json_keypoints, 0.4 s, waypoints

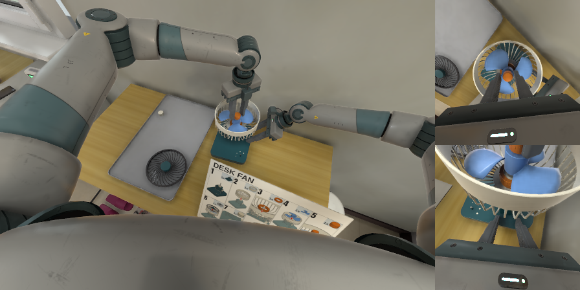R 573 -105 825, 6 59 -80, 100 -10 0, 46. L 576 -29 968, 0 0 -100, 54 -84 0, 38. Base. Head 6 60. Camera 118 5 1510, 49 5 -87, 10 -99 0
{"right": {"points": [565.9, -175.9, 921.1, 540.2, -101.5, 824.7, 605.8, -107.9, 824.7]}, "left": {"points": [575.8, -28.7, 1087.8, 591.9, -52.8, 967.8, 560.6, -4.5, 967.7]}, "base": [0.0, 0.0, 0.000], "head": [0.101, 1.052]}

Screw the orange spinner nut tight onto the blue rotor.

{"right": {"points": [565.2, -173.4, 908.7, 539.2, -99.8, 811.8, 605.3, -106.3, 811.8]}, "left": {"points": [577.8, -28.4, 1086.9, 584.9, -35.4, 966.9, 571.3, -20.8, 966.9]}}
